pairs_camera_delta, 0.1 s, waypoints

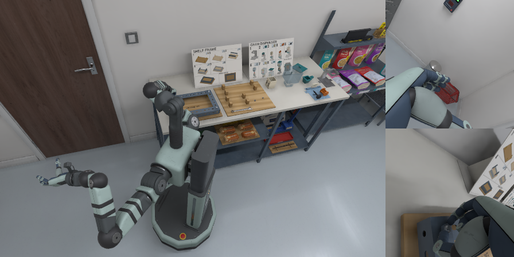R -162 -228 1730, -4 64 77, 53 -64 56, 7, tips 16 25 89, 15 51 91, 6 38 58, -8 35 53. L -614 173 992, -71 -54 46, 67 -72 19, 81, tips 13 10 103, 18 -89 104, 3 -89 105, -11 -90 102. Base. Camera 2081, 4 -64 -77

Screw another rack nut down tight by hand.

R: position x=+0 y=+0 z=+0 rotation rx=-0.3 ry=+0.3 rz=-0.2 grip=-1 thumb thumb_x=-9 thumb_y=+1 thumb_z=+0 index index_x=+8 index_y=-1 index_z=+0 middle middle_x=+0 middle_y=+0 middle_z=-1 ring ring_x=+0 ring_y=+0 ring_z=-1 | L: position x=+0 y=+0 z=+0 rotation rx=+0.0 ry=+0.5 rz=+0.5 | base forward=+0 left=+0 turn_left=+0.0
